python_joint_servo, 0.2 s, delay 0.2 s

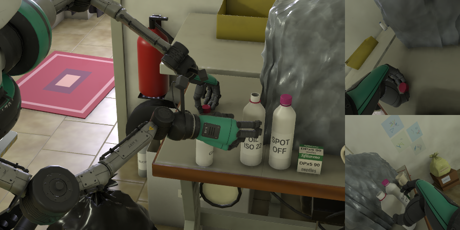R joints 63 -6 -72 69 -17 -46 147, 618 256 146, 42 85 -32, 90 -44 2, 62, tips 15 8 124, 23 85 125, 6 85 126, -10 40 66, -22 39 59. L joints -38 98 21 100 47 -53 89, 481 535 16, 0 1 -100, -65 -76 -1, 27, tips 15 -26 124, 21 -68 125, 4 -68 125, -13 -68 122, -28 -69 109. Torso joints 207. Camera 723 -959 872, -20 84 -50, 98 22 -1
right.servo_j([1.107, -0.099, -1.264, 1.211, -0.291, -0.798, 2.570])
right.gripper.move(0.062)
right.move_thumb(0.015, 0.008, 0.124)
right.move_index(0.023, 0.085, 0.125)
right.move_middle(0.006, 0.085, 0.126)
right.move_ring(-0.010, 0.040, 0.066)
right.move_little(-0.022, 0.039, 0.059)
left.servo_j([-0.665, 1.705, 0.358, 1.752, 0.819, -0.923, 1.546])
left.gripper.move(0.027)
left.move_thumb(0.015, -0.026, 0.124)
left.move_index(0.021, -0.068, 0.125)
left.move_middle(0.004, -0.068, 0.125)
left.move_ring(-0.013, -0.068, 0.122)
left.move_little(-0.028, -0.069, 0.109)
torso.move(0.207)

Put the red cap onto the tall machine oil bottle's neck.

right.servo_j([1.238, -0.254, -1.412, 0.920, -0.267, -0.723, 2.759])
right.gripper.move(0.063)
right.move_index(0.023, 0.086, 0.125)
right.move_middle(0.006, 0.086, 0.126)
right.move_ring(-0.010, 0.041, 0.065)
right.move_little(-0.021, 0.039, 0.059)
left.servo_j([-0.664, 1.704, 0.358, 1.752, 0.819, -0.923, 1.544])
left.gripper.move(0.005)
left.move_thumb(0.017, -0.054, 0.115)
left.move_index(0.020, -0.053, 0.122)
left.move_middle(0.004, -0.060, 0.123)
left.move_ring(-0.013, -0.063, 0.122)
left.move_little(-0.028, -0.064, 0.109)
